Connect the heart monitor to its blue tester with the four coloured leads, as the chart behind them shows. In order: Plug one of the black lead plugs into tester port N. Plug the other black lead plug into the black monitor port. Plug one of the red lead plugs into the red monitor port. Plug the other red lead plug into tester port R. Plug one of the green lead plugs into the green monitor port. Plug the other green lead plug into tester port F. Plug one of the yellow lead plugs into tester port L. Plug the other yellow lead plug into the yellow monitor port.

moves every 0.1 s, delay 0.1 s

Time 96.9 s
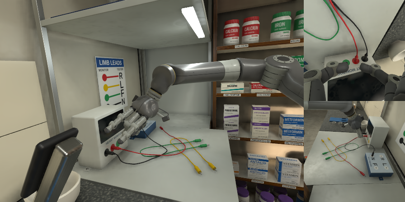C511 R473562406443581491471469410026t500474658i530624657m500523661r470625657e610510397

R522482542503501498500e510498500
R523488548503501498500
R524496552503502498500
R524500551504502498500
R524503551504502498500
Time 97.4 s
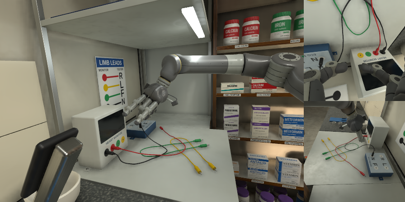C511 R486555431445583497468475409031t500472658i530624657m500526661r470625657e615509397

R524507552504502498500
R524510551504502498500e501512506
R524513550505502498500e500514507
R522517547504502498500e498514506
R520522544504502498500e497516507
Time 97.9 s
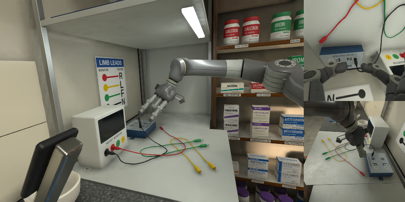C511 R499560460448585505465483408031t500472658i530624657m500526661r470625657e616514400

R517526537503502499500
R514527529503502499500
R509523519
R505517511
R502510505
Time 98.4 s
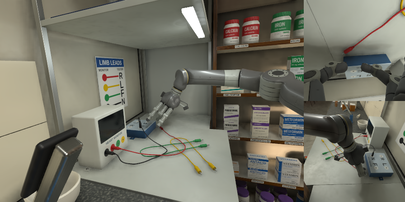C511 R507574477450586509462488408031t500472658i530624657m500526661r470625657e615523404

hold
hold
hold
R501505501
R501511501501500499500
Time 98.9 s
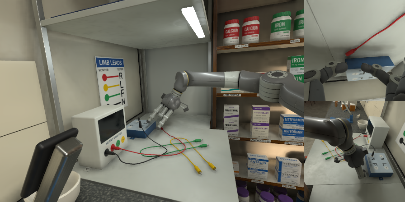C511 R507576478450586510462488408031t500472658i530624657m500526661r470625657e615524404

R500516501
R500517501
R501516501
R501513501
R500509500500499500500
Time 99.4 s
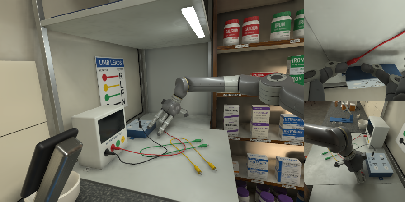C511 R508584478451586510462489408031t500472658i530624657m500526661r470625657e616527405

R500507500
hold
hold
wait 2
Rt500506500m500494499
hold
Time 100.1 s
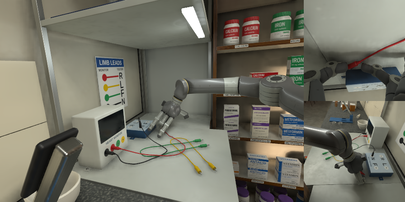C511 R508586478450586510463490408031t500472657i530624657m500526661r470625657e616528406

hold
Rm500495500
Rt500497501m500499500
Rt500500499i500498502m500496498r500497502
Ri500496504r500494505
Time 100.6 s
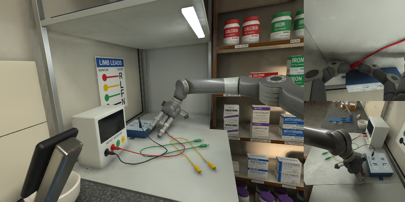C511 R508586478450586510463489408019t500477657i530624657m500519660r470625657e616528406

Rt500502499i500495504m500495498r500494505
Rt500502500i500493506
Ri500493506r500495504
Rt500502500i500494505m500498500r500495504
Rt500502500m500498500r500494504
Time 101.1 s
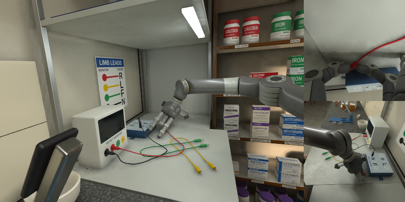C511 R508586478450586510463489408013t500478657i530618663m500515658r470617663e616528406

Rt500502500i500497502m500498500r500495503
Rt500503500i500497502m500497500r500496503
Rt500504499i500495503m500496499r500497502
Rt500504499i500494504m500495499r500497502
Rt500504499i500492505m500495498r500497502
